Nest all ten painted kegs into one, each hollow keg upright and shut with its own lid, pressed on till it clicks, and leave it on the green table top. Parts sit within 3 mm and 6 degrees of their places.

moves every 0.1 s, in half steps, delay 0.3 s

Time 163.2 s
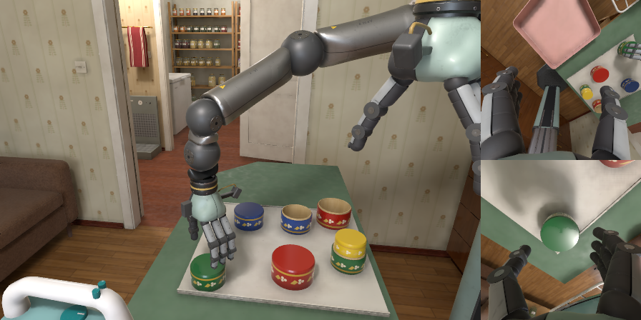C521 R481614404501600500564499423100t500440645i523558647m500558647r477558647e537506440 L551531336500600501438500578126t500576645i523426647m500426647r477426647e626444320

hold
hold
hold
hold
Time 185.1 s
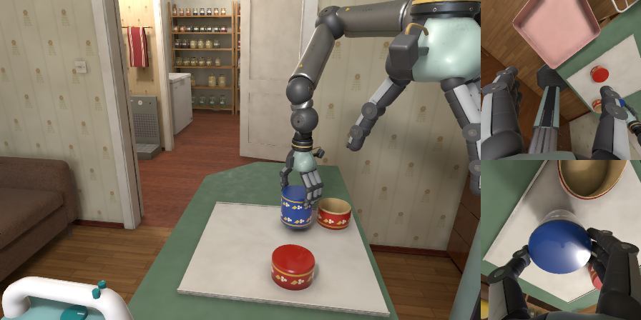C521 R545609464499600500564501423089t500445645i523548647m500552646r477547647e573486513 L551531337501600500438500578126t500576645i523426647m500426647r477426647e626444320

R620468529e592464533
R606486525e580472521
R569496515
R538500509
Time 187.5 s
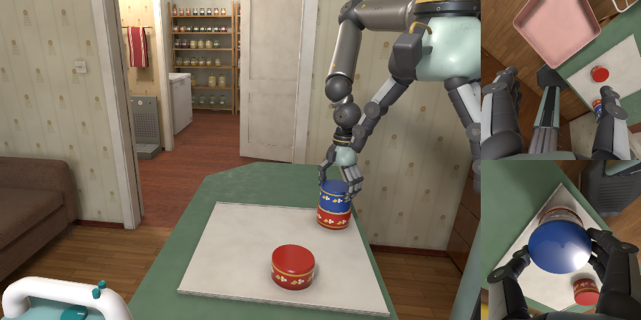C521 R577608471499600500564501423089t500445645i523548647m500552646r477547647e593481523 L552530337500600500437500578126t500576645i523426647m500426647r477426647e625444320

Re485500494
hold
hold
hold
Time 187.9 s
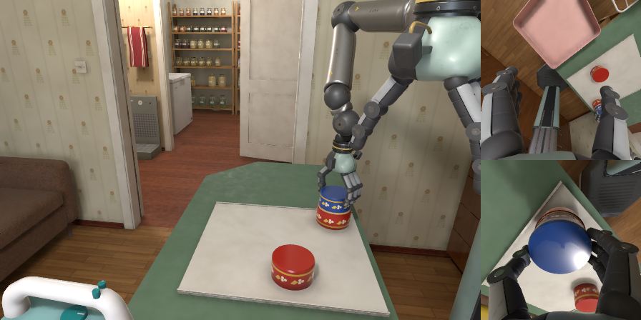C521 R577613471499600501564501423089t500445645i523548647m500552646r477547647e586482520 L551530336500600501438500578126t500576645i523426647m500426647r477426647e625444320

hold
R502500501t500520500i500490500m500488501r500489500
Rt500507500i500497500m500496500r500496500e488496493
R503498499t500499500i500501500m500501500r500501500
hold
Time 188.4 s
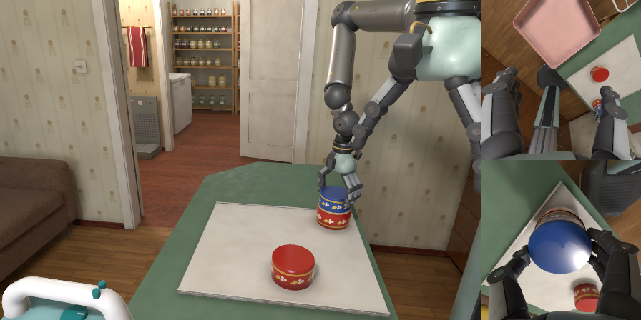C521 R577613471499600500564501423089t500445645i523548647m500552646r477547647e586482520 L552530337500600501437500578126t500576645i523426647m500426647r477426647e625444320

Ri500501500m500501500r500501500
Rt500500501i500501500m500501500r500501500
Rt500498500i500503500m500503500r500503500
Rt500495500i500508500m500506500r500509500
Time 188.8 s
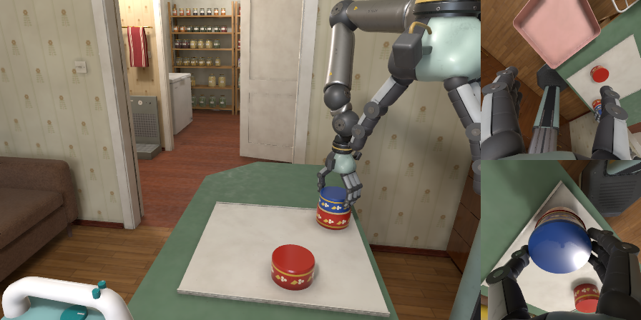C521 R577613471499600500564501423093t500443645i523549647m500554646r477548647e585482519 L551530336500600501437500578126t500576645i523426647m500426647r477426647e626444320

Rt500493500i500510500m500508500r500511500
Rt500496500m500505500
Rt500499500m500502500
Rt500503500i500500499m500498500r500500499
R502488501t500499500i500503500m500501500r500502500
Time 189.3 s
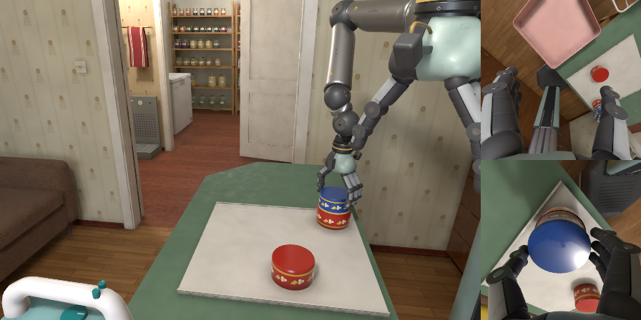C521 R577613471499600500564501423103t500438645i523556647m500559647r477556647e585481519 L552530336500600501437500578126t500576645i523426647m500426647r477426647e626444320

R502472501t500495500i500506500m500505500r500506500
R503462499t500492500i500509500m500508500r500509500
R500460496
R485472473
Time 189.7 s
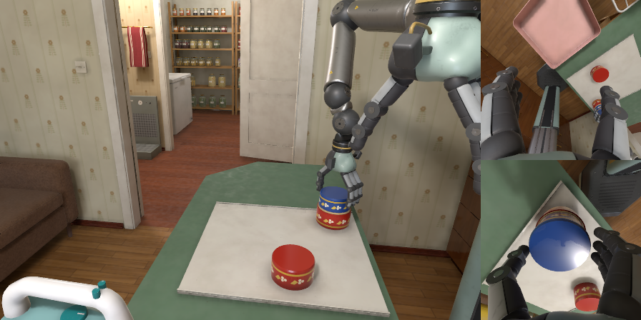C521 R576612471499600500564501423106t500438645i523561647m500561647r477560647e585481520 L551530336500600501437500578126t500576645i523426647m500426647r477426647e626444320

R468488446
R447498418
R432500402
R429500392501500498500
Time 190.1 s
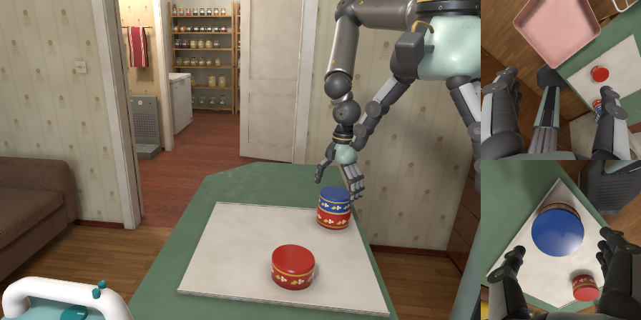C521 R574605467499600500564501423120t500431645i523568647m500568646r477568646e588478521 L552530337500600500437500578126t500576645i523426647m500426647r477426647e626444320

R428498389
R431496393e408538412
R432496395
R429498392
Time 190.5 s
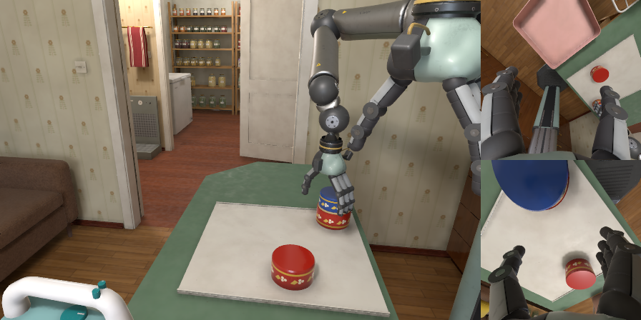C521 R559605446500600500564500423120t500430645i523568647m500568647r477568646e568489509 L551531336500600500438500578126t500576645i523426647m500426647r477426647e625444321

R431500393500500500500
R437508406
R449520423
R470532451
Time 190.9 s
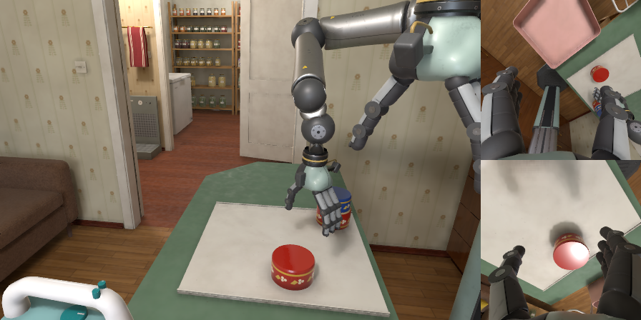C521 R544605423500600500564501423120t500430645i523568647m500568647r477568646e550496490 L552530336500600500438500578126t500576645i523426647m500426647r477426647e626444320

R490540481
R501534498
R502518501e497504490
hold
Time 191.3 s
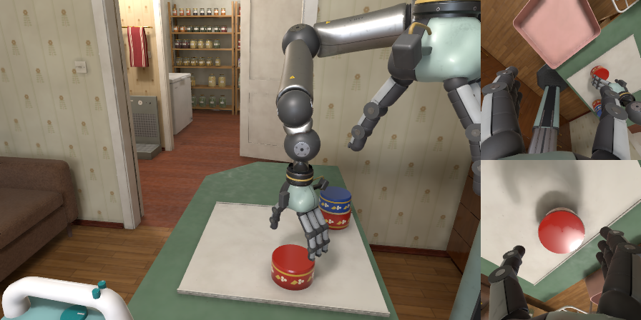C521 R534611408500600501564500423120t500430645i523568647m500568647r477568646e542501473 L551531336500600501438500578126t500576645i523426647m500426647r477426647e626444320

R503498499
R504500500500500500500
hold
hold
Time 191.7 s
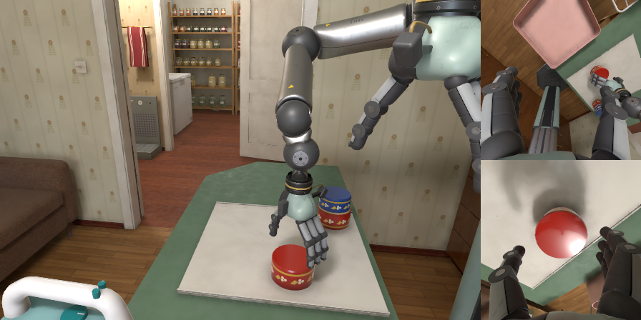C521 R534615408500600500564500423120t500430645i523568647m500568647r477568646e542502471 L552530337500600500437500578126t500576645i523426647m500426647r477426647e626444320

R504504501
R504512501
R504530500
R503546499t500502500i500499500m500499500r500499500
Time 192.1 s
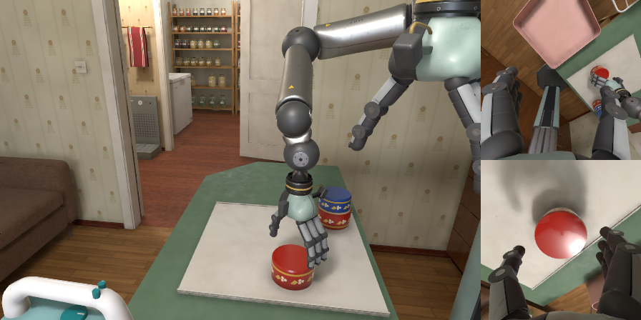C521 R534615408500600500564500423120t500430645i523568647m500568647r477568646e542503471 L552530336500600501437500578126t500576645i523426647m500426647r477426647e626444320

R503542499t500505500i500495500m500495500r500495500
R503526499t500505500
R504512501t500501500i500499500m500499500r500499500
Rt500507502i500497501m500497501r500497501
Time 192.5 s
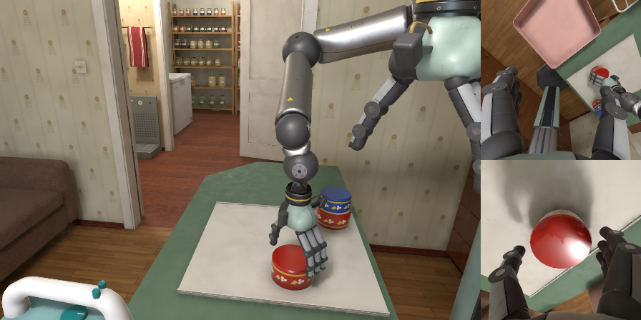C521 R534623408500600500564500423119t500431645i523568647m500568647r477568647e542506469 L552530336500600501437500578126t500576645i523426647m500426647r477426647e626444320

R503498499t500499500i500499500m500499500r500499500
Rt500501500
Rt500508502i500495501m500495501r500495501
Rt500501500i500499500m500499500r500499500
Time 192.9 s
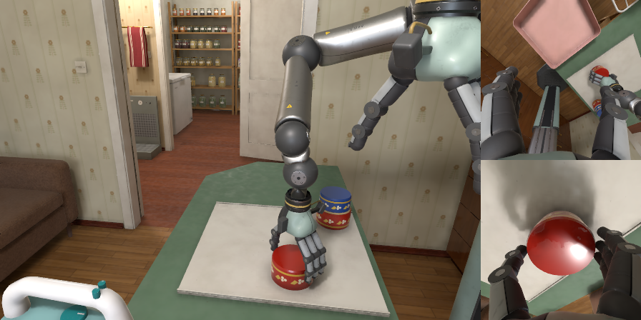C521 R534626409500600500564500423110t500436646i523564647m500564647r477564647e542508468 L552530337500600501438500578126t500576645i523426647m500426647r477426647e626444320

Rt500503499i500496500m500496500r500496500
Rt500496498i500494499m500494499r500494499
Ri500491499m500490499r500491499
Rt500504501i500501500m500500501r500500501
Rt500518502i500498501m500499501r500498501
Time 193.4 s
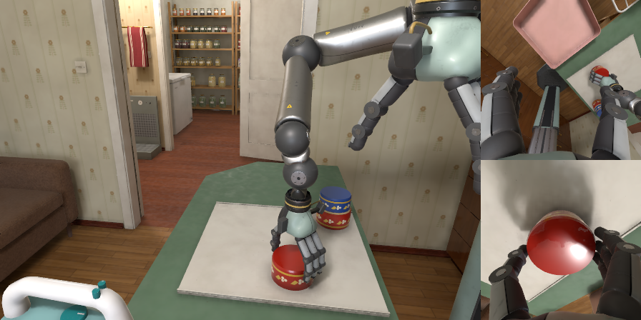C521 R534626408500600500564500423104t500439646i523559647m500560647r477559647e542508467 L551530336500600501437500578126t500576645i523426647m500426647r477426647e626444320

Rt500529502i500493502m500494502r500493502
Rt500527500i500489501m500486501r500489500
Rt500526499i500486500m500481501r500485500
Rm500480501
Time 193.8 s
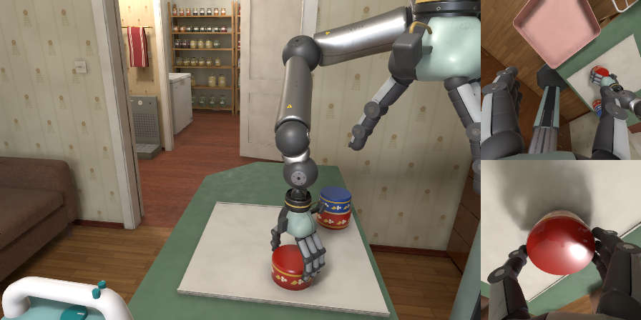C521 R534626408500600500564500423101t500441646i523556647m500560647r477556647e542508467 L552530336500600501438500578126t500576645i523426647m500426647r477426647e626444320

hold
Rm500482501
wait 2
R504486501
R507472505
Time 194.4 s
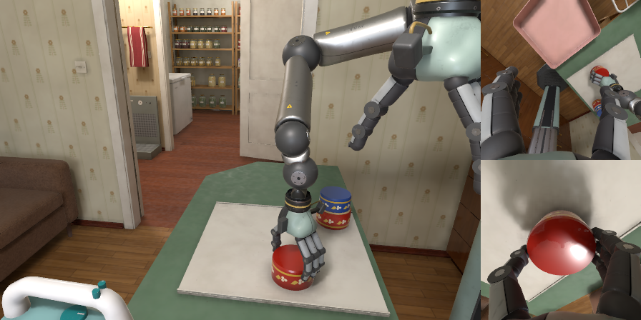C521 R534626408500600500564500423099t500442646i523554647m500559647r477555647e542508467 L551530336500600501437500578126t500576645i523426647m500426647r477426647e626444320

R520446525
R536418551
R555402578
R569398597
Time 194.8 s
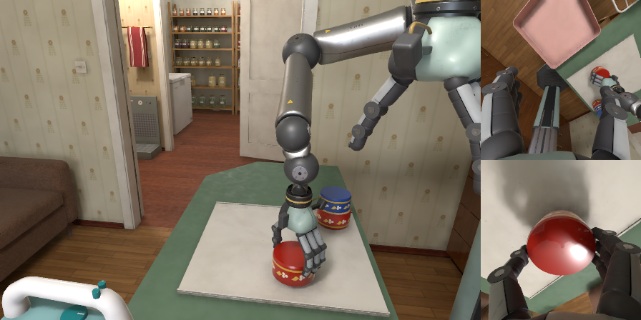C521 R535622409500600500564500423099t500442645i523554647m500559647r477555647e542507469 L551530336500600501437500578126t500576645i523426647m500426647r477426647e626444320

R576410606
R577424608
R576454606
R576480606e607466593
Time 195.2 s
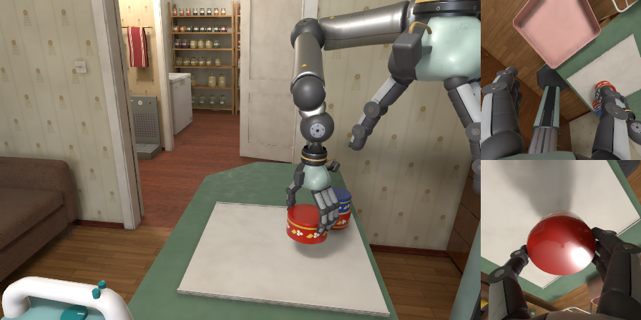C521 R546601427499600500564500423099t500442645i523554647m500559647r477555647e550496489 L552530337500600501438500578126t500576645i523426647m500426647r477426647e626444320

R576494606e619468584
R576498606e628464573
R570498595
R562498583
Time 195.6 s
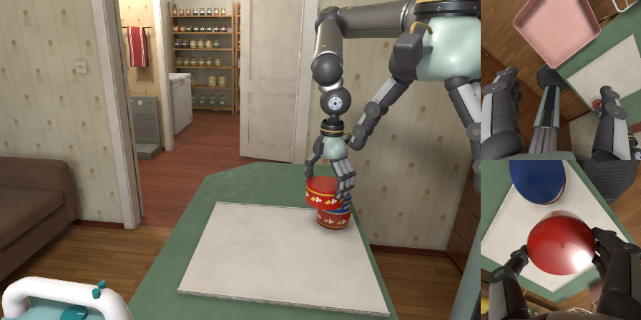C521 R560593447499600500564500423099t500442645i523554647m500559647r477555647e572487512 L552530336500600501437500578126t500576645i523426647m500426647r477426647e626444320

R540498555
R519498527
R506504507
R501510503
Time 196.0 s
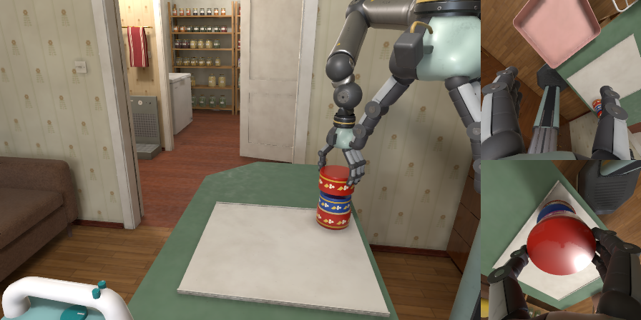C521 R575593468500600500564500423099t500442645i523554647m500559647r477555647e599478524 L552530337500600500437500578126t500576645i523426647m500426647r477426647e625444320

R502510501
R503508499
hold
R504500500
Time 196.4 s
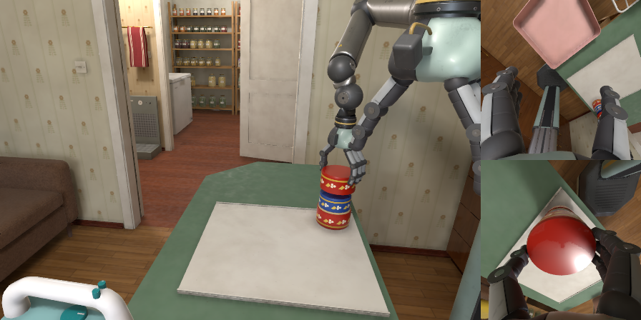C521 R577595472500600500564500423099t500442645i523554647m500559647r477555647e603476525 L551531336500600501437500578126t500576645i523426647m500426647r477426647e625444320

hold
hold
R500504500
R499508502
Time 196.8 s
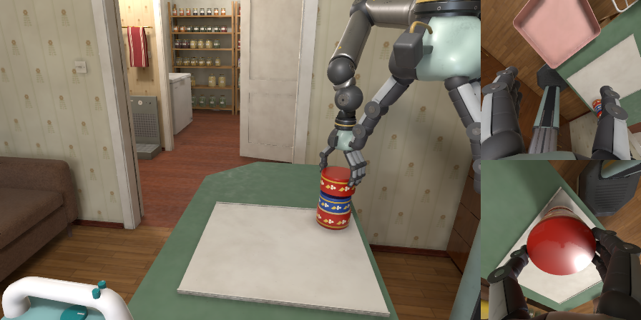C521 R577596472500600500564500423099t500442645i523554647m500559647r477555647e602477525 L552530337500600500438500578126t500576645i523426647m500426647r477426647e625444320

R499514502e492510499
R502520501e490516498
R504528500
R503532499
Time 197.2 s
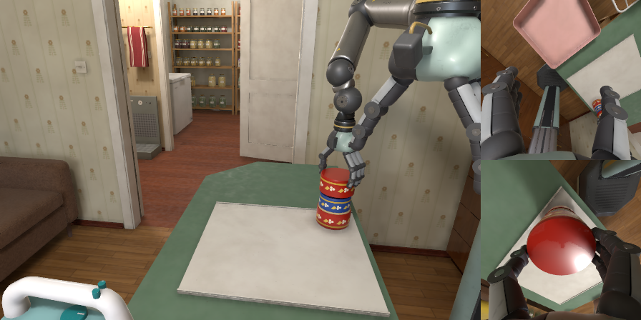C521 R576597472500600500564500423099t500442645i523554647m500559647r477555647e601477525 L551530336500600501437500578126t500576645i523426647m500426647r477426647e625444320

R503536499
R503538499
R504530501
R504520501
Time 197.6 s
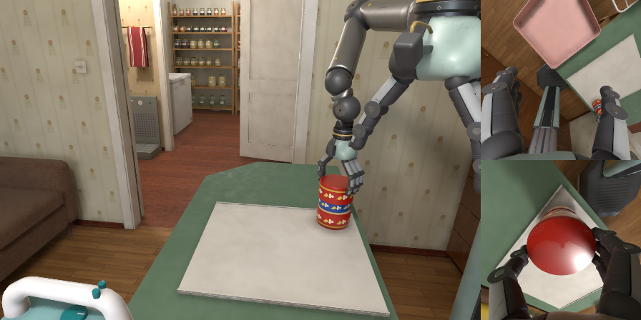C521 R576604472500600500564500423099t500442645i523554647m500559647r477555647e598480524 L552530336500600501437500578126t500576645i523426647m500426647r477426647e626444320

R504514500e478498491
R503510499e474496490
R503510499e474500490
R502510501e478502491
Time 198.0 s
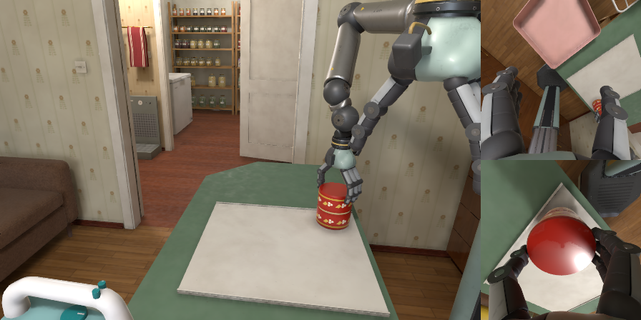C521 R576611472500600500564500423099t500442645i523554647m500559647r477554647e592483523 L551530336500600500437500578126t500576645i523426647m500426647r477426647e626444320

R502514501e478504491
R502516501t500527500i500489501r500488501e475502488
R502514501t500528500m500484501
hold
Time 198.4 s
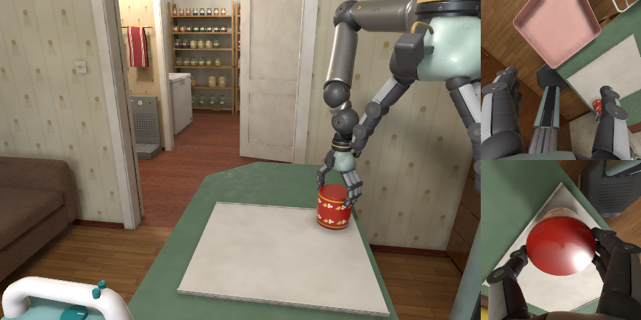C521 R577612472500600500564500423099t500441645i523554647m500558647r477554647e588482521 L552530336500600501437500578126t500576645i523426647m500426647r477426647e625444320

hold
R502512501
R502510501
R502504501
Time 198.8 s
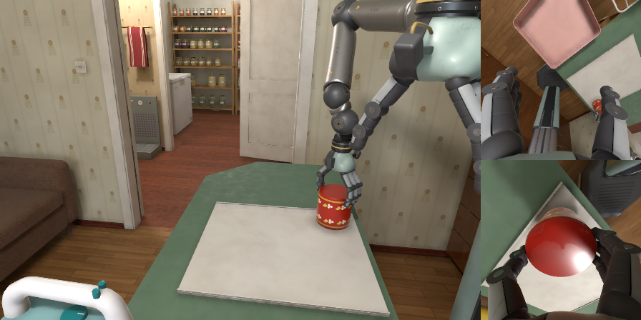C521 R577613472500600500564500423099t500441645i523554647m500558646r477554647e586481520 L552530336500600501437500578126t500576645i523426647m500426647r477426647e625444321

R502496501
R502480501
R502464505
R506464524
R507478548501500503500
R507486578e565470515
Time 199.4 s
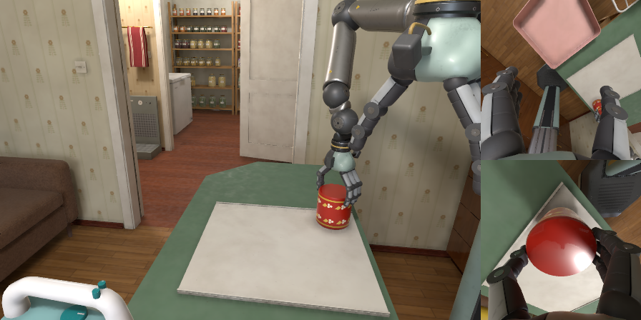C521 R576612472500600500564500423099t500442645i523554647m500559646r477554647e587481520 L551531337500600500437500578126t500576645i523426647m500426647r477426647e625444321

R505492605e572468514
R504494618e564470508
R505496616e548472504
R506496599e530480501
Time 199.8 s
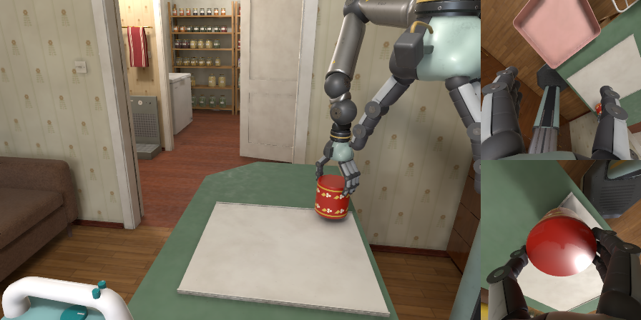C521 R577607482499600501564501423099t500442645i523554647m500559646r477554647e598474524 L552530336500600501437500578126t500576645i523426647m500426647r477426647e626444320

R505494579e520488499
R504496545e509496499
R505498519
R503508503
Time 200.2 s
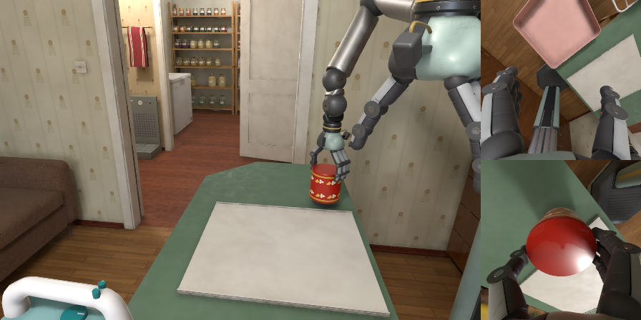C521 R577607504499600500564501423099t500442645i523554647m500559646r477554647e610468525 L552530337500600500437500578126t500576645i523426647m500426647r477426647e625444320

R502516501
R501514498
R503508499
hold
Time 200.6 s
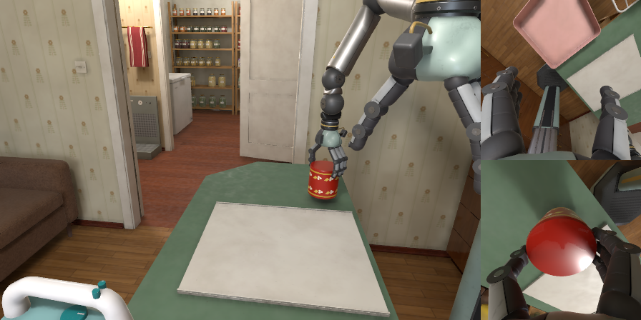C521 R578608513499600500564501423099t500442645i523554647m500559646r477554647e611467525 L552530336500600501437500578126t500576645i523426647m500426647r477426647e626444320

hold
R504496500
hold
hold
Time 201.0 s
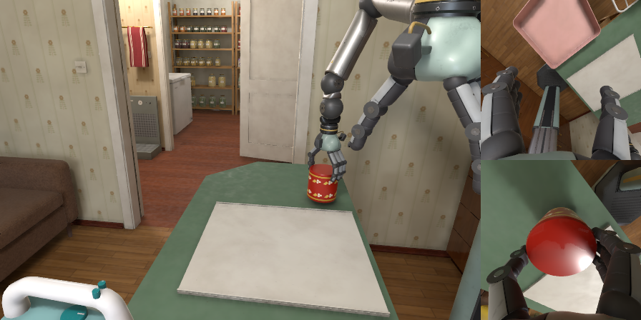C521 R577611513499600500564501423099t500442645i523554647m500559646r477554647e609469525 L551530337500600500438500578126t500576645i523426647m500426647r477426647e626444320

hold
hold
R503500499
R503506499
R503510499498500499500
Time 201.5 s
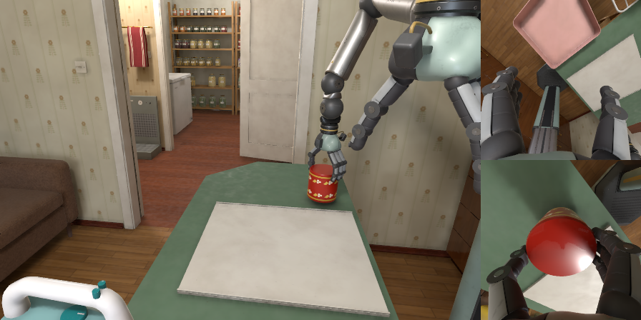C521 R577611513499600500564501423099t500442645i523554647m500559646r477554647e609470525 L552530337500600501437500578126t500576645i523426647m500426647r477426647e626444320

R503510499
R504510500
R504506500
hold
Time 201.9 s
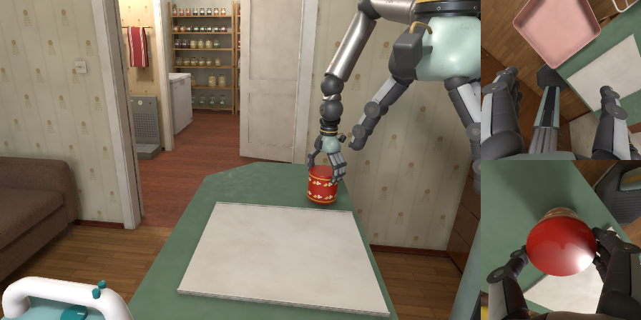C521 R577613513499600500564500423099t500442645i523554647m500559646r477554647e608471525 L552530336500600501437500578126t500576645i523426647m500426647r477426647e626444320

R503498499
hold
hold
R503496499
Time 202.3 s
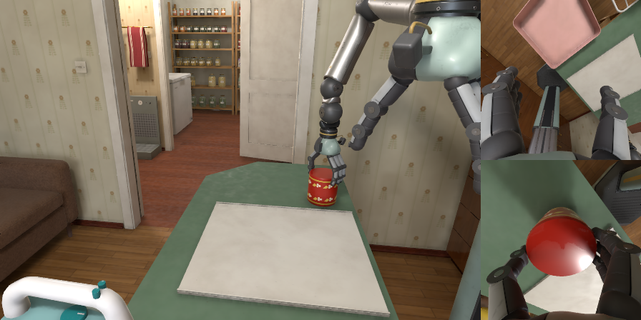C521 R577615513500600500564500423099t500442645i523554647m500559646r477554647e606472525 L552530336500600501437500578126t500576645i523426647m500426647r477426647e626444320

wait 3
R502500501t500516501i500493500m500490501r500493500
Rt500503500i500499500m500498500r500499500
Rt500499500i500501500m500501500r500501500
hold
Rt500499500i500501500r500501500
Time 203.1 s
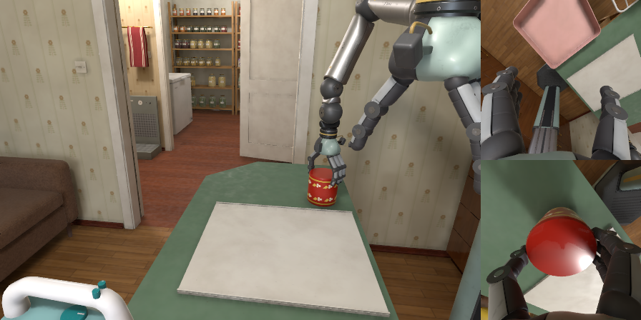C521 R577615513500600500564500423100t500442645i523555647m500560646r477555647e606472525 L552530336500600501437500578126t500576645i523426647m500426647r477426647e626444320

Rm500501500
Rt500496500i500504500m500504500r500504500
Rt500492500i500509500m500507500r500509500
Rt500493500
Rt500496500i500505500m500502501r500505500
Rm500498501
Rt500501501
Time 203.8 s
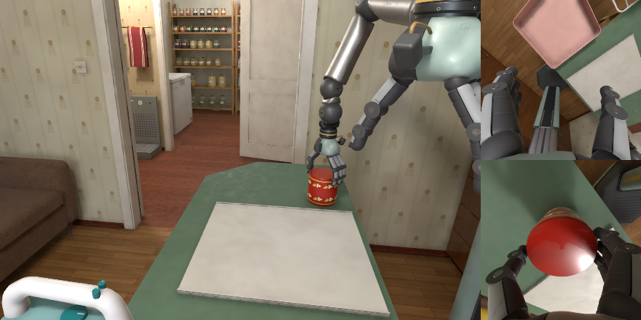C521 R577615513500600500564500423108t500438645i523559647m500564646r477559647e606472525 L552530336500600501437500578126t500576645i523426647m500426647r477426647e625444320

Rt500501500
hold
Rm500499500
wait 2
R504490500t500496500i500503500m500503500r500503500
R503480499t500492500i500507500m500507500r500507500
R503456499t500491500i500507500r500507500
R503434499t500495500i500505500m500505500r500505500
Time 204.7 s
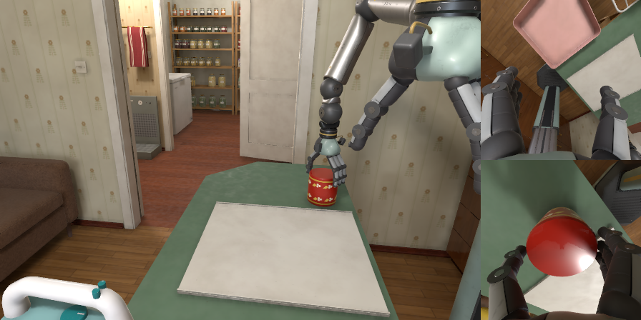C521 R577615513500600500564500423114t500434645i523565647m500565647r477565647e606472525 L552530336500600501437500578126t500576645i523426647m500426647r477426647e626444320

R504416501t500498500e544444492
R504412500e548444489
R503414499e541444484
R503426499e533452483
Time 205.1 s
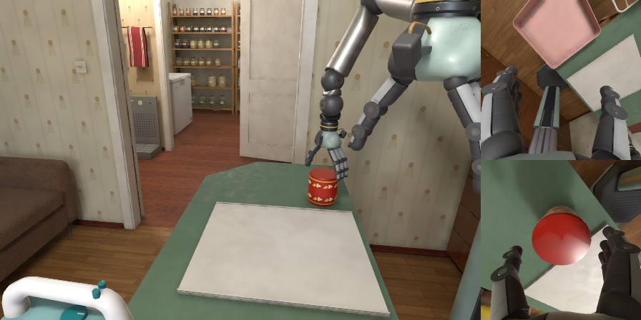C521 R577608513500600500564500423126t500426645i523573647m500572647r477573647e611466525 L551530337500600500437500578126t500576645i523426647m500426647r477426647e626444320

R502448501e520468487
R500472500500500500500e509486495
hold
hold
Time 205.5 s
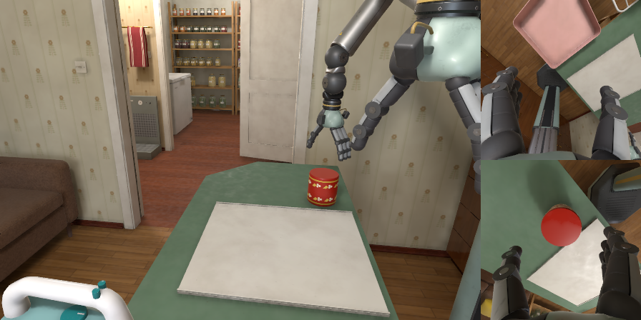C521 R577590513499600500564500423126t500425645i523574647m500574647r477574647e620453521 L552530336500600501437500578126t500576645i523426647m500426647r477426647e625444320

R504498500
hold
hold
hold
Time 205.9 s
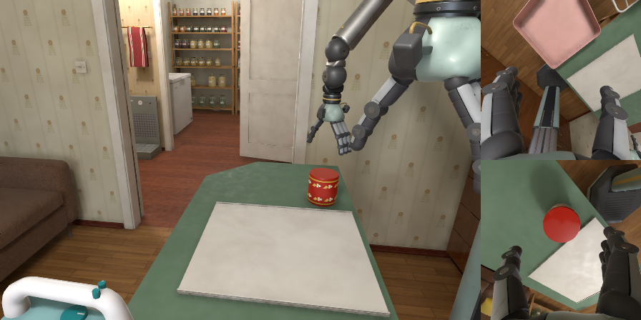C521 R577585513500600500564500423126t500425645i523574647m500574647r477574647e622451521 L552530337500600500437500578126t500576645i523426647m500426647r477426647e625444320

hold
hold
hold
hold
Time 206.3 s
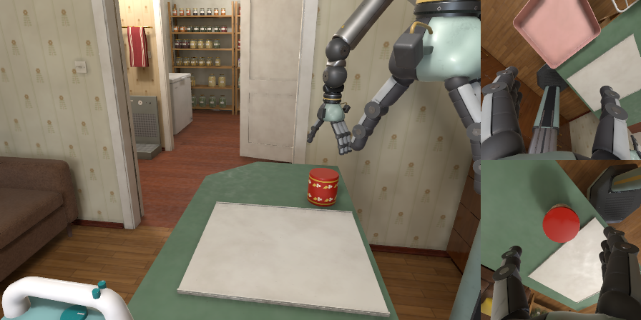C521 R577585513500600500564500423126t500425645i523574647m500574647r477574647e622451521 L552530336500600501437500578126t500576645i523426647m500426647r477426647e625444320

hold
hold
hold
hold
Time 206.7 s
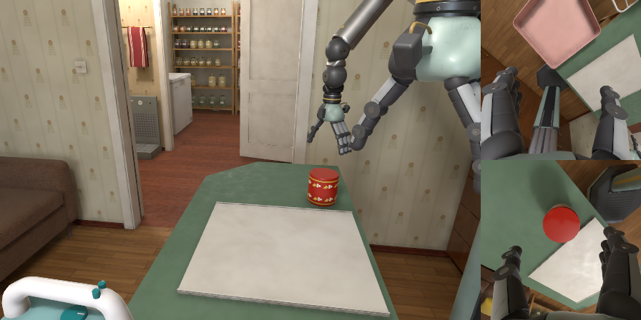C521 R577585513500600500564500423126t500425645i523574647m500574647r477574647e622451521 L552530337500600501437500578126t500576645i523426647m500426647r477426647e625444320

hold
hold
hold
hold
